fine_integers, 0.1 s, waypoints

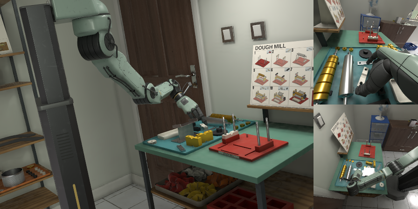R 635 324 811, 45 -8 -89, -18 -98 -1, 62, tips 19 1 149, 19 111 150, 8 53 90, -13 48 79. Base. Camera -165 -1314 1300, 31 93 -20, 92 -35 -16
63464,32370,81104,30049,-2802,7247,6218,1935,75,14859,1926,11142,14985,798,5264,8954,-1348,4843,7942,0,0,0

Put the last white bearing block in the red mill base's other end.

63490,32156,78334,30044,-2718,7174,5882,1935,375,14859,1926,10842,14985,802,5212,8912,-1346,4863,7860,66,0,0
